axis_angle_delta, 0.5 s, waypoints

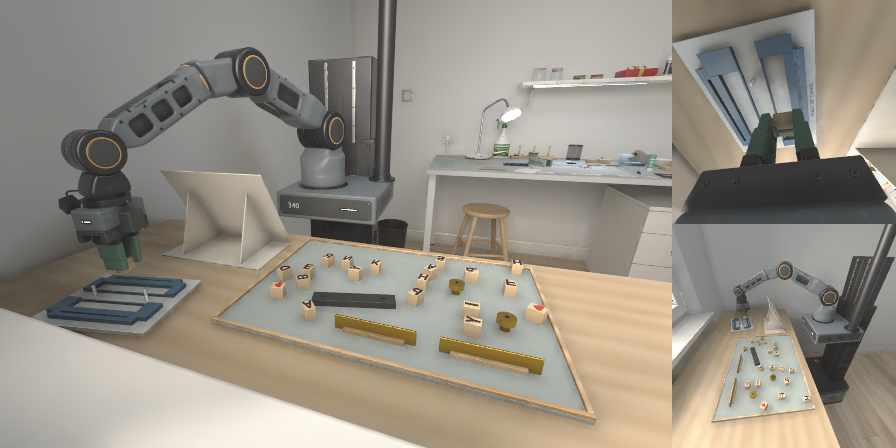R 630 -167 71, 0 0 -100, -98 -18 0, 23. Base. Camera 996 362 312, -89 -31 -33, -32 95 -1

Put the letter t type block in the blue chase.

position: 0.1 -0.1 -1.0; rotation: -0.46 -0.87 0.18 0.3; gripper: 0.0
base: 0.0 0.0 0.0
